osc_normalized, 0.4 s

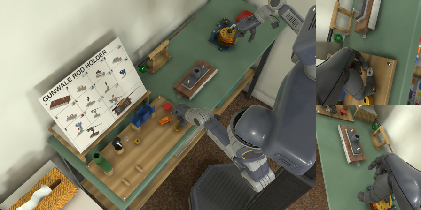R 404 -420 174, 0 0 -100, 71 70 0, 42, tips 15 8 125, 15 86 126, 6 43 75, -10 40 66, -21 39 60. L 421 50 -2, 26 27 -93, -76 64 -3, 10, tips 17 -29 106, 18 -63 107, 7 -45 64, -10 -41 58, -22 -41 52. Base. Camera 22 683 1252, 35 -42 -83, -77 -64 0

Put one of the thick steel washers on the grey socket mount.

[0.000, 0.000, 0.000, 0.000, 0.000, 0.000, 0.12, 0.000, 0.000, 0.000, 0.000, 0.000, 0.000, 0.000, 0.000, 0.000, 0.000, 0.000, 0.000, 0.000, 0.000, 0.000, 0.000, 0.000, 0.000, 0.000, 0.000, 0.000, 0.63, -0.007, 0.027, -0.001, -0.006, -0.024, -0.002, 0.000, 0.000, 0.000, 0.000, 0.000, 0.000, 0.000, 0.000, 0.000, 0.000, 0.000, 0.000]
